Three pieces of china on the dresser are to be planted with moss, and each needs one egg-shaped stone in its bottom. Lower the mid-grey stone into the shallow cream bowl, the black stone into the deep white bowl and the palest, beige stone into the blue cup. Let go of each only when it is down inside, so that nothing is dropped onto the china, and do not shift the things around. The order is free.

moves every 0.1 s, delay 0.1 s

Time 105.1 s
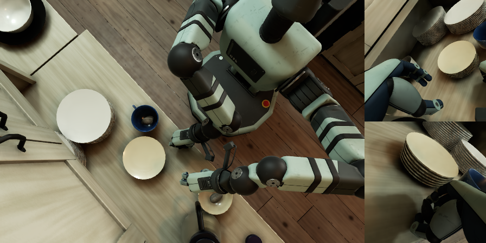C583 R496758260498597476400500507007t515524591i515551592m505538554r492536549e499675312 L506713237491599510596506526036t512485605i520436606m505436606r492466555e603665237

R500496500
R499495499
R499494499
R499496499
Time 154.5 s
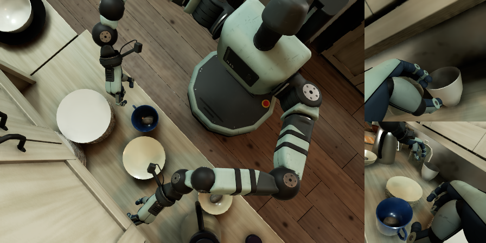C583 R455719299536589472471483406028t513511591i513568591m505536562r492534556e457699401 L460724212440580492540538584031t512482605i520439605m506440605r492466555e567699231

L520487516518501492500e501491504
L516484514517502492500e496489507
L514483511516502491500e493482512
L512482509515502491500e491478516
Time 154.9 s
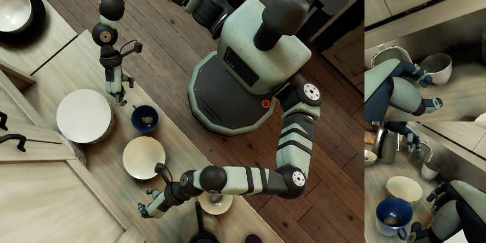C583 R455719299536589472471483406028t513511591i513568591m505536562r492534556e457699401 L468720220450585515544510589031t512482605i520439605m506440605r492466555e569694233

L510483508513502492500e489478518
L507486506510501494500e489483516
L505489504508500496500e489488513
Le493494507
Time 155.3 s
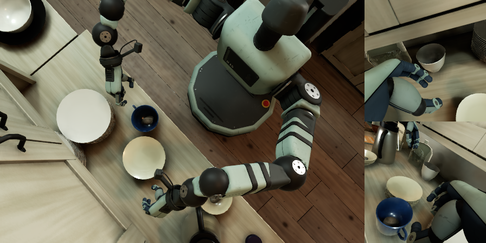C583 R455719299536589472471483406028t513511591i513568591m505536562r492534556e457699401 L473713223461586533546487588031t512482605i520439605m506440605r492466555e565685240

L502498500501500499500
hold
hold
hold
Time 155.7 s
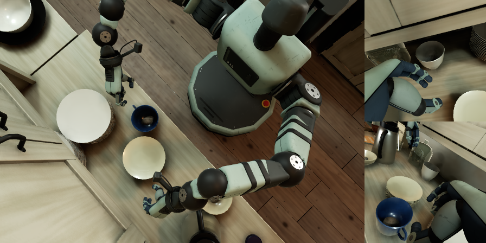C583 R455719299536589472471483406028t513511591i513568591m505536562r492534556e457699401 L473711224463586536545483587031t512482605i520439605m506440605r492466555e564683242

hold
hold
hold
hold
